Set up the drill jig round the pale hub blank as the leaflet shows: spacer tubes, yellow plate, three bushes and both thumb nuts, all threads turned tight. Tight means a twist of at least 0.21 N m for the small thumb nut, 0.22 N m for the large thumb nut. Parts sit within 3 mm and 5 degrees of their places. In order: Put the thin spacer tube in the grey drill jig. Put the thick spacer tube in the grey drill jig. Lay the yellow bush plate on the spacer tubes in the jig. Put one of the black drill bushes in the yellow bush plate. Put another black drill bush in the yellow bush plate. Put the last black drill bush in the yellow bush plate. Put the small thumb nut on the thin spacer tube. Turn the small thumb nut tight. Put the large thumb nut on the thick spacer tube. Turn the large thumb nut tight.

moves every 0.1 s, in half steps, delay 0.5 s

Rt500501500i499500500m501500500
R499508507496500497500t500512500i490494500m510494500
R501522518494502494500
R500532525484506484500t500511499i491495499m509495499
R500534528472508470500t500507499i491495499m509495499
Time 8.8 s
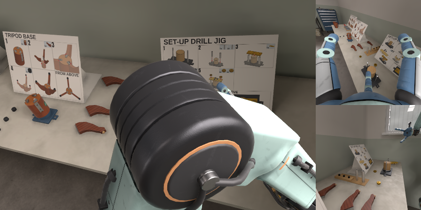C548 R501627348439512578574543551142t500418647i571541647m429541647e492547285

R497532527463512459500t500506500i490495500m510495500
R499528526459514452500t500505500i490494500m510494500
R498526524458514450500t500505500i489494500m511494500
R498526524457516448500t500507500i490494500m510494500
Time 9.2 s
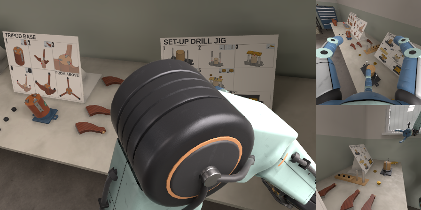C548 R501631350440517578576542549126t500429647i561535647m439535647e492547285

R499526523457518448500t500508500i490494500m510494500
R499528523457518448500t500509500i490494500m510494500
R499526523465516453500t500509500i490494500m510494500
R502522524474512462500t500509500i490494500m510494500
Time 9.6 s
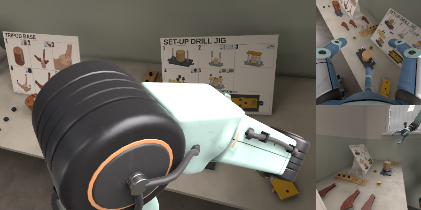C548 R501639356458555572591527532104t500437647i550529647m450529647e478542282

R501522522481510470500t500510500i490494500m510494500
R501526522484510477500t500512500i489494500m510494500
R501526522489508485500t500512500i489494500m511494500
R502520515495504491500t500512500i495497500m505497500
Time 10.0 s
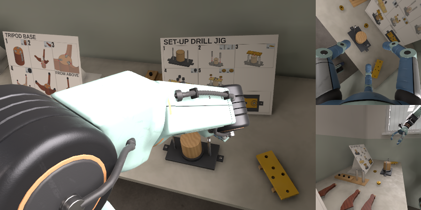C548 R501646360492585552599499517079t500447646i538522647m462522647e465538274

Rt500512500i495497500m505497500
Rt500512500m503498500
Rt500503499i492495498m508496498
Rt500502500i499499500m501499500
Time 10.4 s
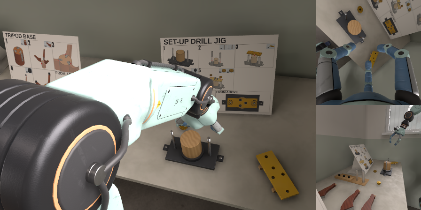C548 R502652365513591539597481512052t500460647i527515647m473515647e466539278

Rt500506498i493496497m507496497 B501501500
R500500500t500500501i502502501m498501501 B503505501
Rt500502499i498499499m503498499 B505510503
Rt500500501i504502501m496502501 B507514504
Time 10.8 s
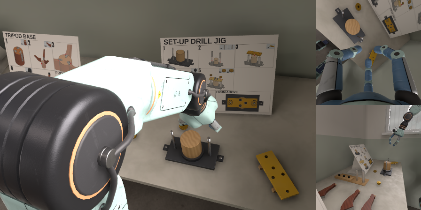C548 R502654367516591538597478511033t500474647i521512647m479512647e467540281

B509518505
Rm497502501 B511522506
B513525508
B515528508
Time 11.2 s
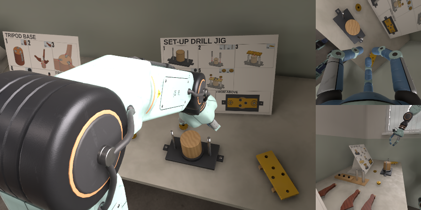C548 R501653368516591538597479511026t500476646i517510646m483510646e466540282

B516531509
B517534510
B518535510
B519537510
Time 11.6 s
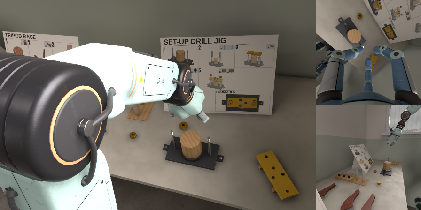C548 R494654376515591538597479513029t500477647i519511646m480511646e461540289

B519537510
B519537511
B519537511
B519537511
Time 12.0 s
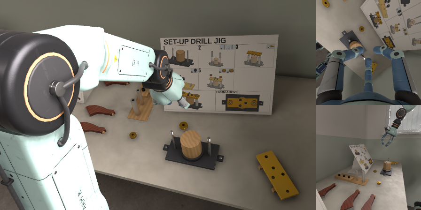C548 R481654390514591539596479516030t500477647i520511646m480511647e451540301

B518535510
B517533509
B516531509
B514528508
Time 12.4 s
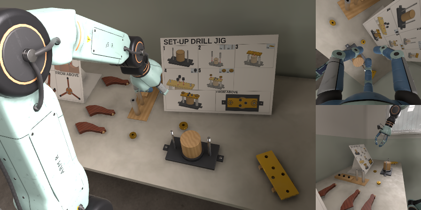C548 R466654405513591539596479519030t500477647i520511646m480511647e439540315

B513525507
B511521506
B509517505
B507513504
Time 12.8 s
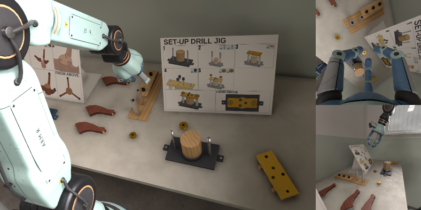C548 R452654419512591539595479522030t500477647i520511646m480511647e427540328

B505509503
B502504501
hold
hold
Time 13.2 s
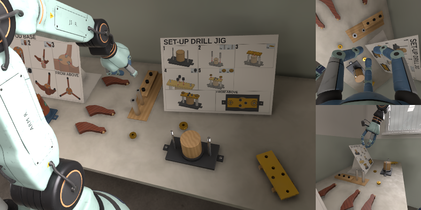C548 R441654428511591539595478524030t500477647i520511646m480511647e419540338

hold
hold
R499504503
R499518514
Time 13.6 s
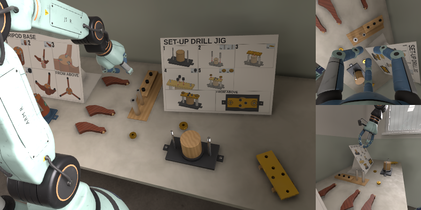C548 R438654431511591540595479524030t500477647i520511646m480511647e415540341

R500536528498502501500
R500558544496504505500
R498574554491506508500
R498578554475506509500
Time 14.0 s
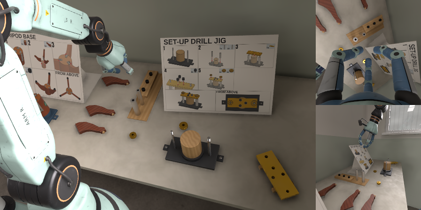C548 R439654431510591540595479524030t500477647i520511646m480511647e415540341

R499574547460506511500
R498572538456506511500
R499568531462506510500
R499558519474504508500
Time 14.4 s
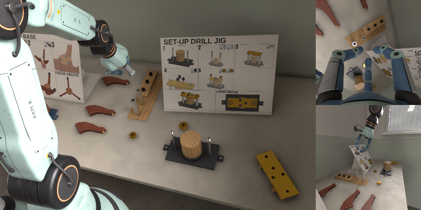C548 R438664438509593537596482523030t500477647i520511646m480511647e418543351

R500542509489502504500
R501524502
hold
hold
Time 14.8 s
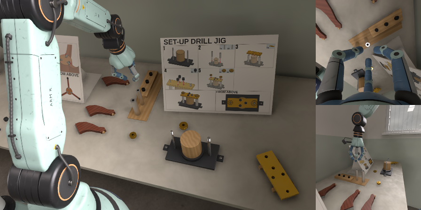C548 R438680447502600509598496522030t500477647i520511646m480512647e422556375

hold
R508520493
R515540487
R513550490
